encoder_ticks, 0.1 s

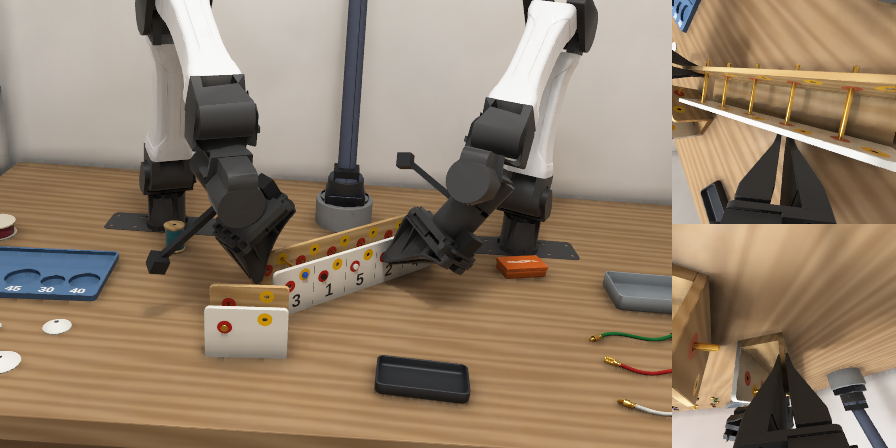R joints 27 13 110 66 58 -106, 297 -121 40, -36 41 -84, -77 -64 1, 6. L joints 30 -10 143 26 62 70, 225 71 49, 5 -57 -82, -55 67 -51, 8. Camera 1157 -17 509, -91 0 -41, -2 100 6
2350,2196,3296,2803,2709,845,6,2389,1929,3671,2339,2753,2842,8

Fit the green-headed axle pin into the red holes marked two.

2350,2196,3296,2803,2709,845,0,2389,1929,3671,2339,2753,2842,0
